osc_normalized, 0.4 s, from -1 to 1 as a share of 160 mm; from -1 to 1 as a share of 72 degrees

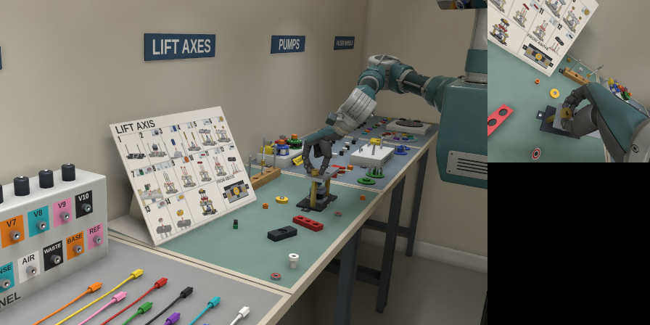R 433 -35 119, -1 0 -100, 98 -22 -1, 18, tips 13 30 124, 24 63 126, 6 64 124, -10 42 56, -22 42 51. Base. Camera -11 1234 504, 45 -85 -27, -87 -48 5

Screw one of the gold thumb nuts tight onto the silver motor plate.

[0.003, 0.001, 0.017, 0.005, 0.000, 0.007, 0.59, -0.013, -0.098, 0.025, 0.012, 0.060, 0.014, 0.001, 0.039, 0.009, 0.000, 0.000, 0.000, 0.000, 0.000, 0.000, 0.000, 0.000, 0.000]
